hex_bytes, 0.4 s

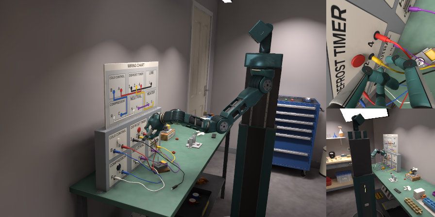R -88 461 1351, -56 79 25, 61 59 -52, 32, tips 0 29 106, 19 11 152, -19 11 152. Base. Camera 1504, 1 21 98, 100 -3 0

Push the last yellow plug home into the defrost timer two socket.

800800800800800800EDC8008008006B173B74194673B73F800800800
